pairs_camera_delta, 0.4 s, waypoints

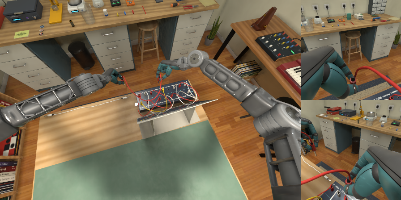R 52 -127 679, -43 64 63, -59 -73 34, 2, tips 15 35 124, 16 59 126, 6 46 63, -10 43 55. L -158 -106 675, 51 26 82, 21 89 -41, 2, tips 16 -35 124, 16 -60 125, 7 -45 63, -10 -43 56. Base. Head 0 65. Camera 837, 0 -42 -91

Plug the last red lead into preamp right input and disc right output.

R: position x=-1 y=-1 z=+0 rotation rx=+0.0 ry=-0.1 rz=+0.0 grip=-2 thumb thumb_x=+1 thumb_y=+9 thumb_z=-3 index index_x=+1 index_y=-10 index_z=-3 middle middle_x=+0 middle_y=+0 middle_z=+0 ring ring_x=+0 ring_y=+0 ring_z=+0 | L: position x=-1 y=-1 z=+0 rotation rx=+0.0 ry=+0.0 rz=+0.0 grip=-2 thumb thumb_x=+1 thumb_y=-7 thumb_z=-2 index index_x=+1 index_y=+8 index_z=-2 middle middle_x=+0 middle_y=+0 middle_z=+0 ring ring_x=-1 ring_y=+0 ring_z=+0 | base forward=+28 left=-98 turn_left=-5.3 | head pan=+0.1 tilt=+0.0
